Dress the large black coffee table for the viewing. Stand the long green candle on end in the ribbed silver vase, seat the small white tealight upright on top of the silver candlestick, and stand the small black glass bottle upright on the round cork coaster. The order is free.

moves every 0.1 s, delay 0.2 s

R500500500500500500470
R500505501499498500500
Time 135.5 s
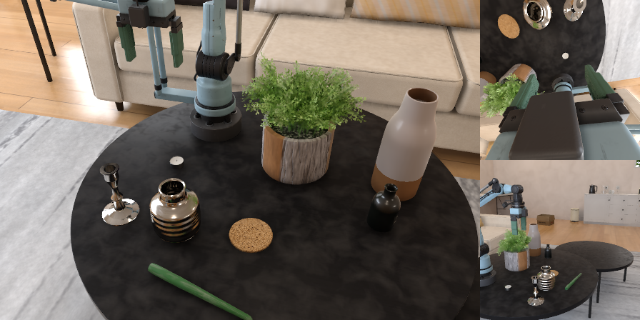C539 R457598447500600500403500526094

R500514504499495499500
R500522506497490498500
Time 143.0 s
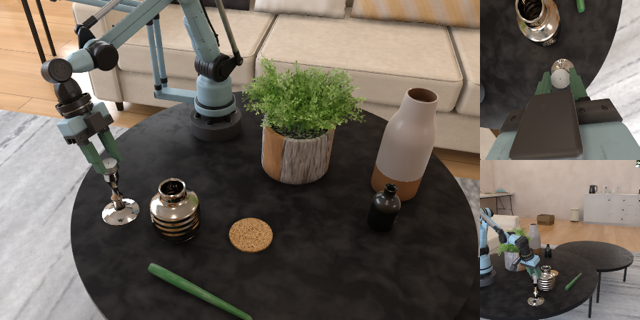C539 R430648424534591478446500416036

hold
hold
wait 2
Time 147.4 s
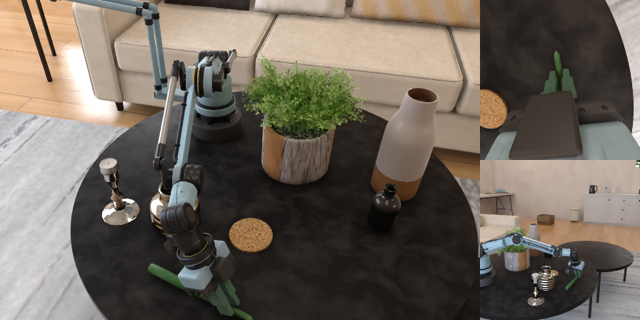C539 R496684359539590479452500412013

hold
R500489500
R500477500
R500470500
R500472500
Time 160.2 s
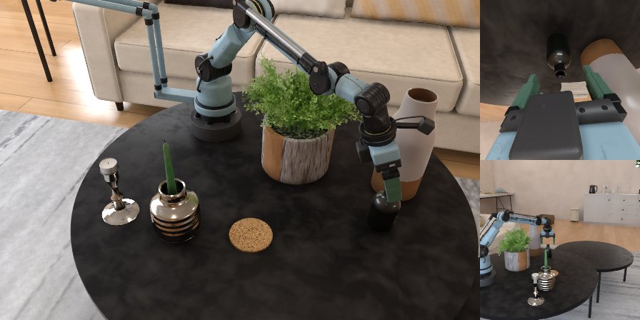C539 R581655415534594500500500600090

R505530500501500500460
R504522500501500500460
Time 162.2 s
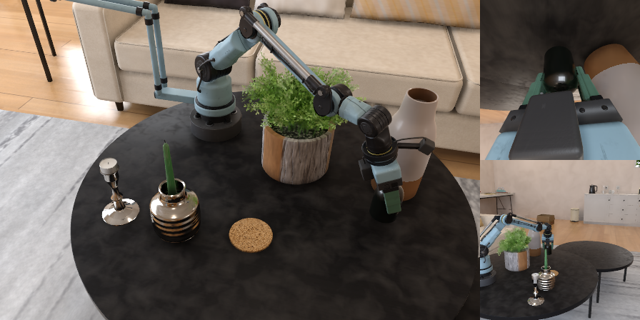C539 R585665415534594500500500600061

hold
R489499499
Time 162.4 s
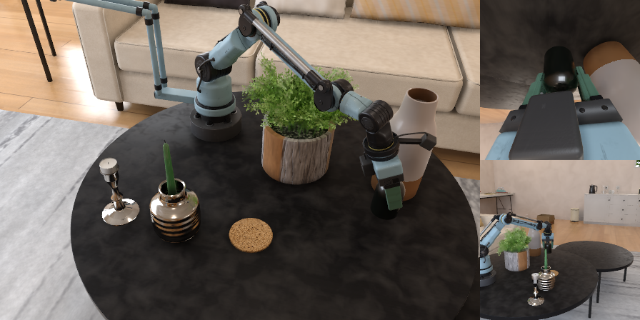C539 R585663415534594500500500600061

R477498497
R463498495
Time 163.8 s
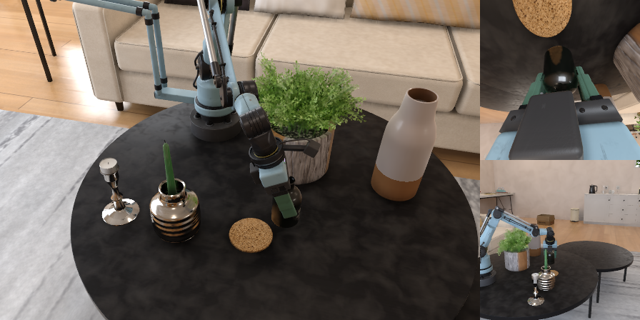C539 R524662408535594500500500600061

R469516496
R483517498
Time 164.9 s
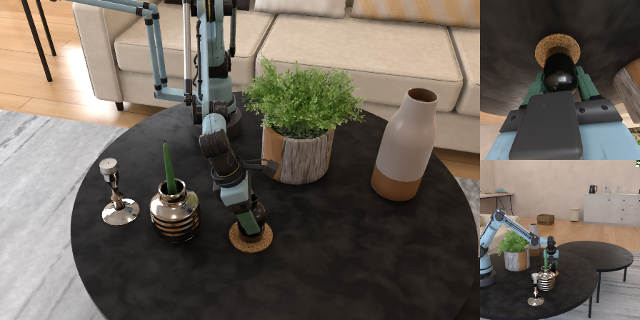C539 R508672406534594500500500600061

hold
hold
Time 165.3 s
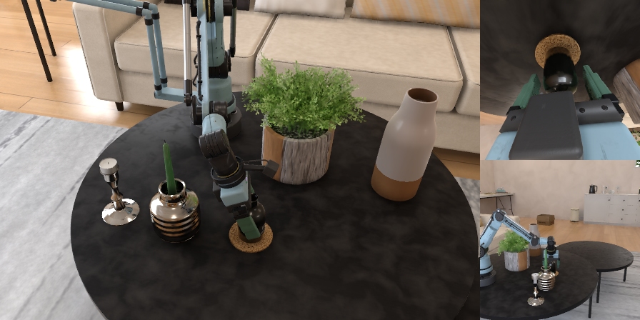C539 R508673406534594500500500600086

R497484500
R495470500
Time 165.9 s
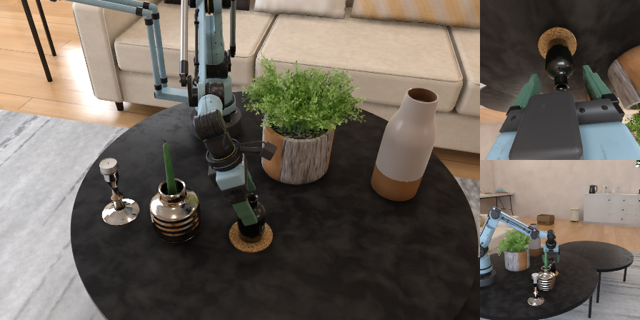C539 R505656406534594500500500600086

R495447500
R496454500
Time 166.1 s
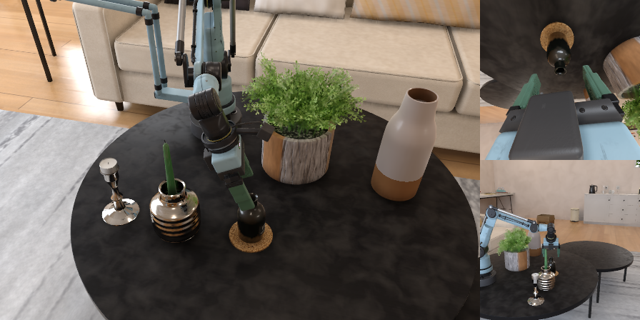C539 R504648406534594500500500600093

R497465500
R498479500
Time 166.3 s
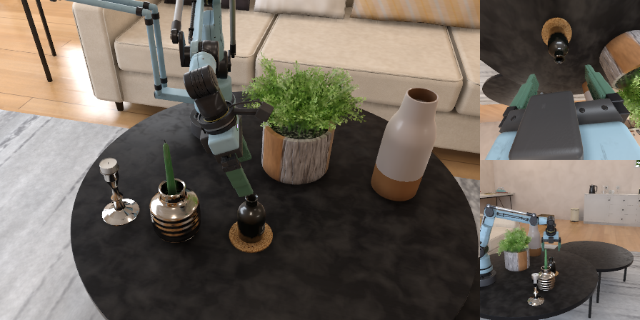C539 R503637406534594500500500600094

R499490500
hold
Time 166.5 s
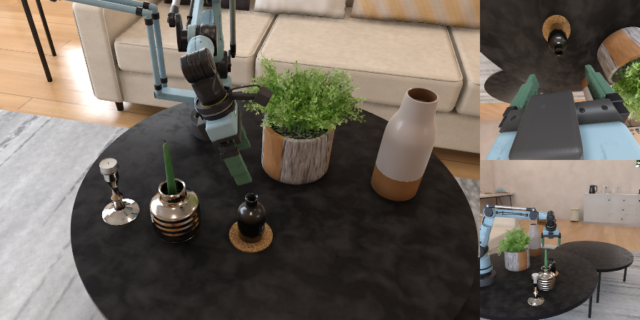C539 R503630406534594500500500600094

hold
hold
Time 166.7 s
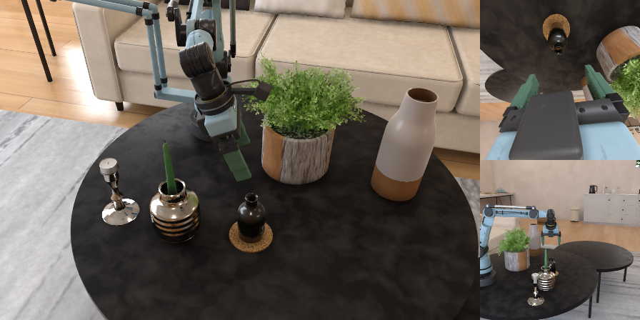C539 R503630406534594500500500600094

hold
hold
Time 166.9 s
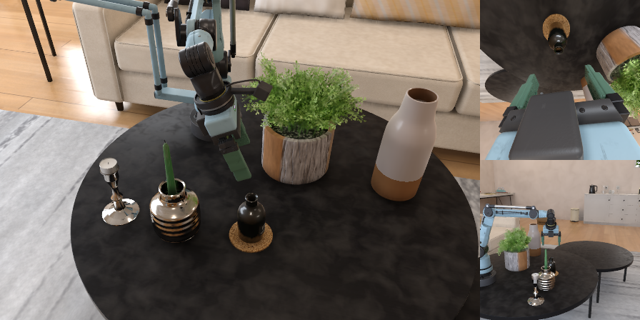C539 R503630406534594500500500600094

hold
hold
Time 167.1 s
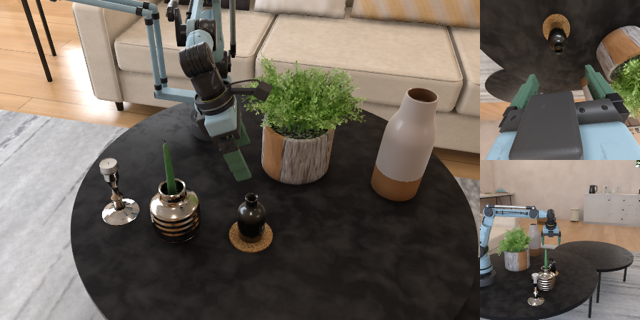C539 R503630406534594500500500600094

hold
hold
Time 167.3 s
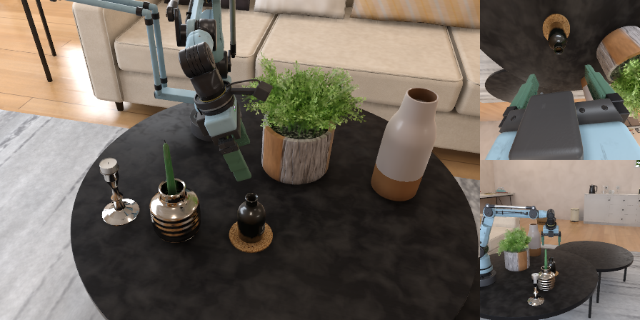C539 R503630406534594500500500600094

hold
hold
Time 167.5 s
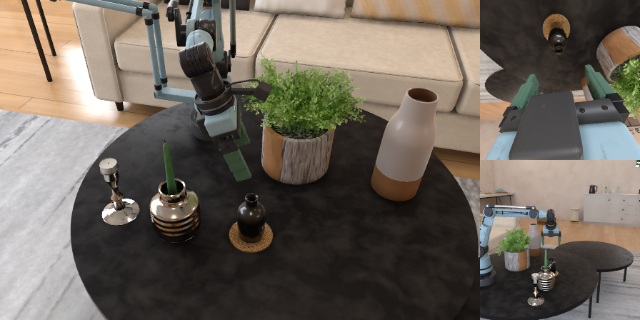C539 R503630406534594500500500600094

done
